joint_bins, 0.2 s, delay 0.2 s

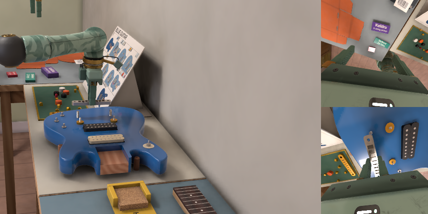R joints 122 72 -108 94 -118 110 -4, 493 -447 114, -1 2 -100, -18 -98 -2, 20. L joints 146 53 -112 94 163 -129 85, 489 319 293, 0 0 -100, 0 -100 0, 110. Torso joints 235. Base. Camera -8 -1820 627, 46 82 -34, 88 -47 7

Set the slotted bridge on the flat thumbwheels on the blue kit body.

126 128 121 121 133 118 125 33 126 128 128 128 126 129 127 255 130 128 128 128
